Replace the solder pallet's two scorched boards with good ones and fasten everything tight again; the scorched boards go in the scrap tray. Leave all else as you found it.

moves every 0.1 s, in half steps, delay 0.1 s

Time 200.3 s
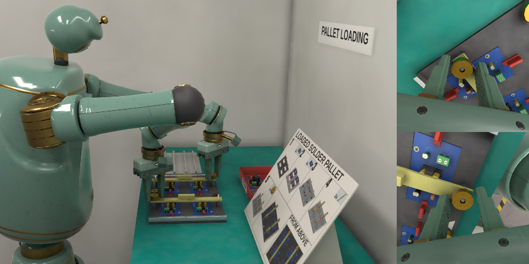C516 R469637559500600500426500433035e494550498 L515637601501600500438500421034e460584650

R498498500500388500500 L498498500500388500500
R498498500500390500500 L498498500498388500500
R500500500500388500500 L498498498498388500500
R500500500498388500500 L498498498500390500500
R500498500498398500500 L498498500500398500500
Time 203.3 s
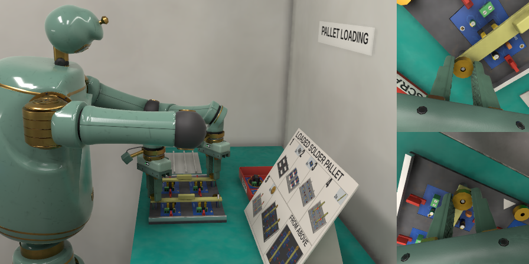C516 R470637558500600500440500580023e495564493 L515637601500600500442500581023e459592647

R498498502502574498500 L498500498500576500500
R498498502502550498500 L498500498500548500500
R498498502500538500500 L498500498500536500500
R498498502500536500500 L498500498500532500500
R498498502500536500500 L498500498500532500500
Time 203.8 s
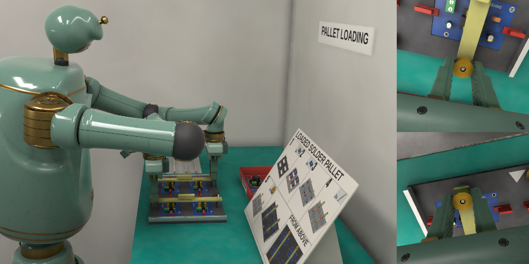C516 R470637558500600500489500599023e494570492 L515637601500600500492500600023e458595645

R498498502500536500500 L498500500500532500500
R498498504500538500500 L498500500500534500500
R498498504500538500500 L498500500500534500500
R498498504500536500500 L498500500500532500500
R498498504500536500500 L498500500500532500500
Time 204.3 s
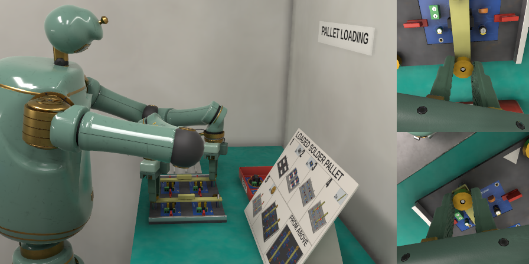C516 R470637558500600500527500596023e494574491 L515637601500600500524500597023e458596644

R498498504502536500500 L498500500500534500500
R498498504502536500500 L498500500500532500500
R498498504502528500500 L498500500500526500500
R498498504500518500500 L498500500500518500500
R498500500500500500500 L498498500500500500500
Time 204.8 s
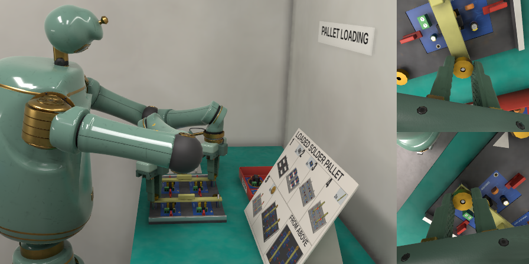C516 R470637558500600500553500585023e493577490 L515637601500600500548500588023e457597644

L498498500500494500500
hold
hold
hold
R498500500500512500500
R498500500500528500500
